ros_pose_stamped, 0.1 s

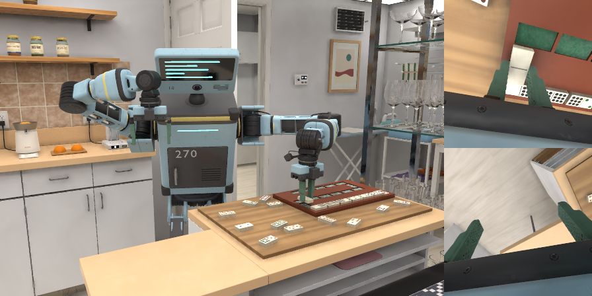R 396 -172 262, 0 0 -100, 0 100 0, 110. L 468 371 58, 0 0 -100, -40 92 0, 26. Base. Camera 1668 -57 470, -98 10 -18, 11 99 -1
right_pose: {position: {x: 0.3962, y: -0.1723, z: 0.2624}, orientation: {x: 0.000, y: -1.000, z: 0.000, w: 0.000}}
right_gripper: {position: 0.1100}
left_pose: {position: {x: 0.4680, y: 0.3715, z: 0.0583}, orientation: {x: -0.203, y: 0.979, z: 0.000, w: 0.002}}
left_gripper: {position: 0.0258}
base: {forward: 0.0000, left: 0.0000, turn_left: 0.000}

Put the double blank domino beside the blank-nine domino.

right_pose: {position: {x: 0.3963, y: -0.1725, z: 0.2628}, orientation: {x: 0.000, y: -1.000, z: 0.000, w: 0.000}}
left_pose: {position: {x: 0.4679, y: 0.3764, z: 0.0563}, orientation: {x: -0.202, y: 0.979, z: 0.002, w: 0.001}}
left_gripper: {position: 0.0148}
base: {forward: 0.0000, left: 0.0002, turn_left: 0.000}
